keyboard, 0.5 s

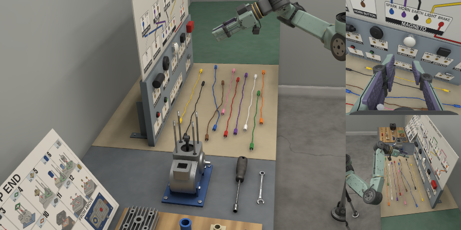R 132 515 1447, -88 46 8, 1 -14 99, 34. Base. Camera 812, -4 52 86, 100 8 0

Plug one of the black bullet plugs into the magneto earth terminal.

> d28 f37 w7 k8 e11 l9
